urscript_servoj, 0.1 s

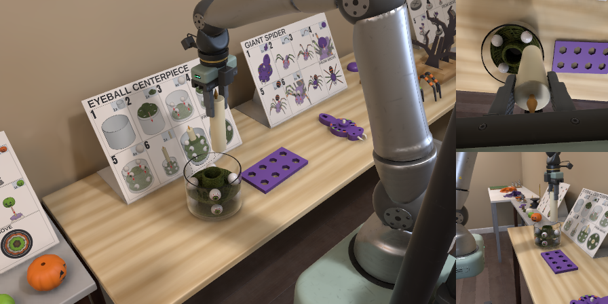R joints -17 14 -10 99 2 67 -3, 508 75 269, 0 0 -100, 18 -98 0, 38. Torso joints 508. Base. Camera -197 608 788, 63 -50 -60, -64 -76 -4
servoj([-0.3030, 0.2452, -0.1687, 1.7310, 0.0395, 1.1680, -0.0594])
rq_move(166)
set_torso([0.508])
set_base([0.000, 0.000, 0.0000])

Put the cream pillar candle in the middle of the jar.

servoj([-0.3574, 0.2260, -0.1364, 1.7839, 0.0348, 1.1366, 0.0066])
rq_move(190)
set_base([0.000, 0.000, 0.0001])
